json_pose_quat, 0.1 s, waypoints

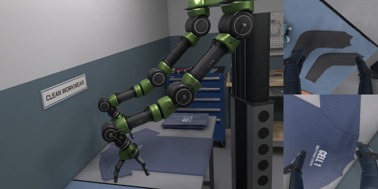R 601 -221 144, 0 0 -100, 100 0 0, 126, tips 0 -74 146, 12 73 147, -12 73 147. L 602 220 143, 0 0 -100, -100 0 0, 126, tips 0 74 146, 12 -73 147, -12 -73 147. Base. Camera 707 1365 805, -16 -96 -25, -98 18 -9
{"right": {"position": [0.601, -0.221, 0.144], "rotation": [0.000, -0.706, -0.708, 0.000], "gripper": 0.126, "thumb": [0.000, -0.074, 0.146], "index": [0.012, 0.073, 0.147], "middle": [-0.012, 0.073, 0.147]}, "left": {"position": [0.602, 0.220, 0.143], "rotation": [0.002, -0.708, 0.706, 0.000], "gripper": 0.126, "thumb": [0.000, 0.074, 0.146], "index": [0.012, -0.073, 0.147], "middle": [-0.012, -0.073, 0.147]}, "base": [0.000, 0.000, 0.000]}

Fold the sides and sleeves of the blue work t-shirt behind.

{"right": {"position": [0.608, -0.227, 0.143], "rotation": [0.000, -0.707, -0.707, 0.000], "gripper": 0.113, "thumb": [0.000, -0.063, 0.146], "index": [0.012, 0.062, 0.147], "middle": [-0.012, 0.062, 0.147]}, "left": {"position": [0.611, 0.206, 0.139], "rotation": [0.000, -0.707, 0.707, 0.000], "gripper": 0.114, "thumb": [0.000, 0.063, 0.145], "index": [0.012, -0.062, 0.147], "middle": [-0.012, -0.062, 0.147]}}
